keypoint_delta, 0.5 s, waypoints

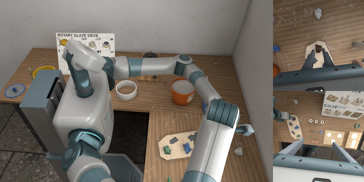R 190 698 327, 0 100 0, -14 0 -99, 128. L 335 1022 612, 2 100 0, -10 0 -99, 34. Base. Camera 1096, -3 72 69, 100 3 0

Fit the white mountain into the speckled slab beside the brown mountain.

L578452478551493469556492524 B500500500
